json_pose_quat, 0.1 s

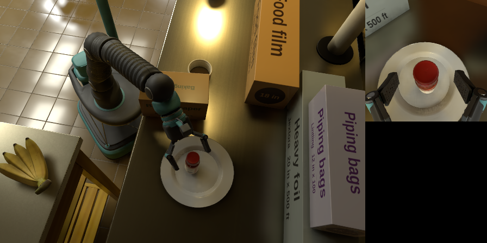R 762 59 1002, 80 -5 -60, -7 -100 0, 96. Camera 939 -105 1760, -35 25 -90, 56 83 1
{"arm": {"position": [0.762, 0.059, 1.002], "rotation": [0.015, 0.894, -0.030, 0.446], "gripper": 0.096}}

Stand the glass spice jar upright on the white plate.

{"arm": {"position": [0.737, 0.061, 1.027], "rotation": [0.015, 0.894, -0.031, 0.446]}}
